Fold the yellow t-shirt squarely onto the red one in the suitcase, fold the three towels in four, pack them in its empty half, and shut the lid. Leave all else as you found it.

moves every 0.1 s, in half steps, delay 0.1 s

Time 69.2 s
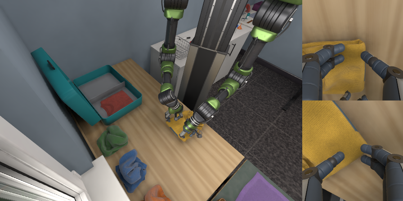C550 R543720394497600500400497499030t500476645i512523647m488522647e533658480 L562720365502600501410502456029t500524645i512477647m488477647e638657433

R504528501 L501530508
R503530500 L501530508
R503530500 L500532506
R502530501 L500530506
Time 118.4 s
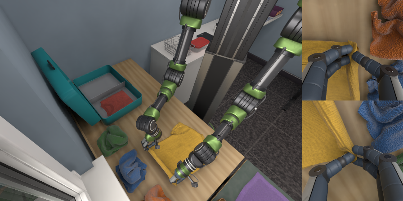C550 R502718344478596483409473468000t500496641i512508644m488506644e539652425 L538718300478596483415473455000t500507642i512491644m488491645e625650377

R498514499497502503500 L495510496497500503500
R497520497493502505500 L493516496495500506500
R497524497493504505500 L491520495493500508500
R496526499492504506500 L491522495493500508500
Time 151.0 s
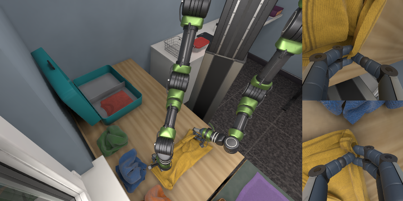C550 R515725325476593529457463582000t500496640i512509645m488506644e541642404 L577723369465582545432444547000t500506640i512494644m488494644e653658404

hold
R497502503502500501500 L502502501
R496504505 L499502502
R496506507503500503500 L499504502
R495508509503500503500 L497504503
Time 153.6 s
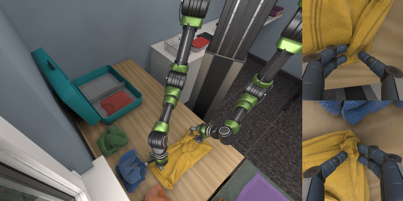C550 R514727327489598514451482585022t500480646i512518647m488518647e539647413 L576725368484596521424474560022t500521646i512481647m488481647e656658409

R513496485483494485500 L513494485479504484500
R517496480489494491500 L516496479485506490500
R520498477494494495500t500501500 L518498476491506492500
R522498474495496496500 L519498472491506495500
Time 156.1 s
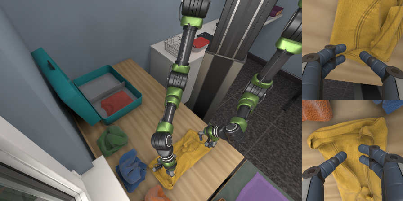C550 R526717316498600503442496581022t500480646i512519647m488519647e542647412 L587716353496600505423493564024t500521646i512480647m488480647e656658409

R547478571498456499500i500501500m500501500 L514492499497470497500
R550476576500454497500i500501500m500501500 L514492499497468497500i500499500
R552476577500454497500i500501500 L515490498495468496500
R555474577500454497500t500499500i500502500m500502500 L515492498495468496500t500501500m500499500
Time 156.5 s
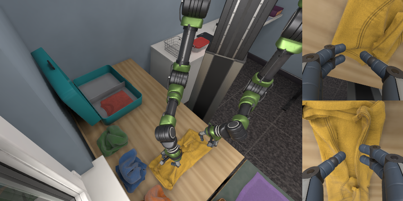C550 R534714327498600501425498566025t500478646i512520647m488520647e545652422 L589715353497600503414495551026t500522646i512479647m488479647e658658412

R555476577500454497500m500501500 L515492498495466496500
R556480579500454497500t500499500m500501500 L514494499495466496500
R556488579500456497500 L516496500498468496500
R557494577500456497500 L516500500498470496500i500499500
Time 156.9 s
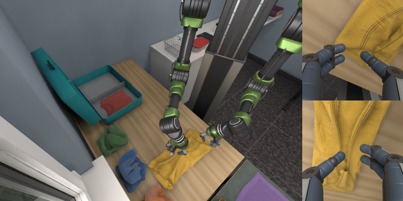C550 R543710339499600500411499545027t500477646i512522647m488522647e549655432 L591714352499600501406499534027t500523646i512479647m488478647e661657415

R557504574500456500500 L516504500500472497500
R560510571500456500500t500499500m500501500 L516508500498474499500
R561518573502456501500 L514510499498474499500
R563520574502456501500 L514512499498474499500m500499500
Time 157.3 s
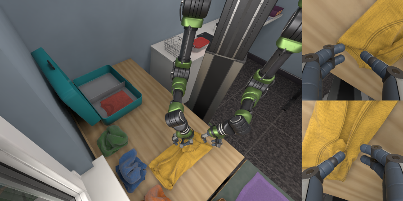C550 R552711351499600500402499522028t500477646i512522647m488522647e552657441 L594714352500600500402500520028t500523646i512478647m488478647e663657418

R563522574502458501500 L516514500498474499500
R561522573502458501500i500501500 L516514500498474499500
R563522571502458501500 L516512500500474500500
R561522573500456503500 L514512499500474500500t500501500
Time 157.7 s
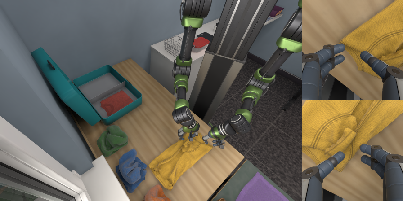C550 R562714362498600500400498499029t500476646i512522647m488522647e554658449 L596717352501600500400501505028t500523646i512478647m488477647e664656421

R560520568499456502500 L514512499500476500500
R557520566500458500500 L513512501498476499500
R551518560500464500500 L511510502498478499500
R543516551500472500500 L510508501498482499500
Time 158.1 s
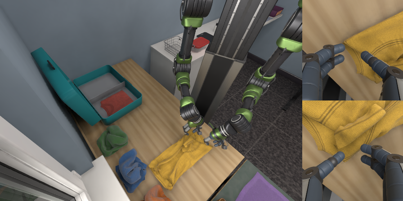C550 R571718372497600499403496475029t500476646i512523647m488522647e555658456 L598719351501600500400501491029t500524646i512478647m488477647e666656423

R529510536500482500500 L507506501
hold
hold
hold
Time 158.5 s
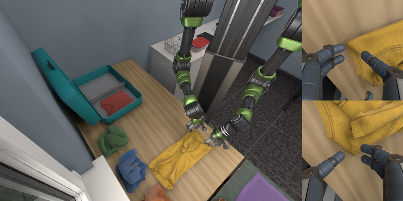C550 R576719378497600498406496466029t500476646i512523647m488522647e554658459 L599720351501600500401501485029t500524646i512478647m488477647e666655424

hold
R502508501502500501500 L499506502
R502516501500500503500 L499516502500500503500
R504526501499500504500 L499526502499500504500
R504532501498500506500 L500532500500500506500
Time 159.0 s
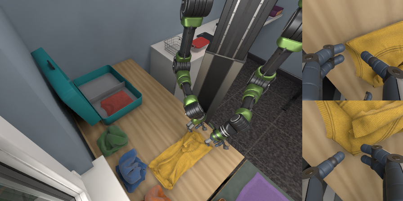C550 R576721378496600499406496465029t500476646i512523647m488522647e554658458 L599721351501600500401501485029t500524646i512478647m488477647e666656424

R504536501 L499534502499500504500
R503536503 L499536502499500504500
R502534501499500502500 L499532502
R502530501 L499528502
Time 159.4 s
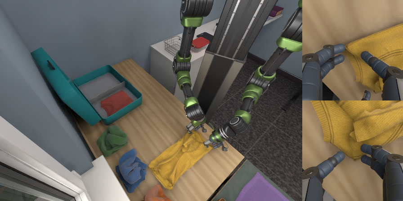C550 R576726378494600498406493465029t500476646i512523647m488522647e554658458 L599727351498600500401498485029t500524646i512478647m488477647e666656423

R502520501 L500520500
hold
hold
Rt500499500
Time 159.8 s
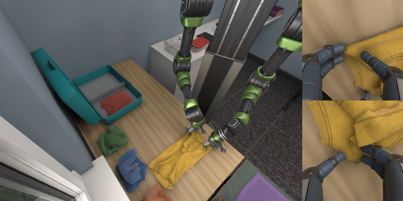C550 R576729378493600498406493465029t500477646i512523647m488523647e554658458 L599729351498600499401498485029t500523645i512478647m488477647e666656423

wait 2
R496502502t500503499i500497499m500497499 L497502500t500497499i500503499m500503499
R493502499t500510497i500492498m500492498 L494502500t500490497i500509498m500509498
R491502498t500521492i500483495m500484495 L492502501t500479491i500517494m500517494
R491502498t500529485i500476490m500477490 L492502501t500470485i500524490m500524490
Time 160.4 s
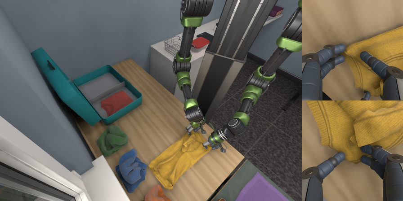C550 R576730378493600498406493465020t500482644i512520646m488519646e554658457 L598730351498600499401498485019t500518644i512482646m488482646e665656423

R493500499t500526485i500477490m500477490 L492500501t500474486i500522490m500522490
R493500499t500518490i500482493m500482493 L493498499t500484492i500516494m500516494
R493498499i500483493 L493498499
R493500499t500513494i500488495m500483493 L493498499t500484492i500516493
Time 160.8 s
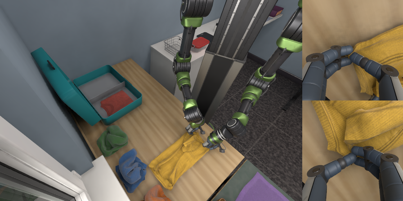C550 R575730377493600498406493465000t500499636i512504641m488508643e555658457 L597730351498600500401498485000t500504638i512492643m488493642e665656422

R493500499t500515493i500487494m500482491 L492500501t500483491i500517492m500516493
R491500498t500515492 L492500501t500482490i500518491m500517492
R493500499t500516491i500486493m500481490 L492500501
R493500499m500480490 Li500519491m500518491
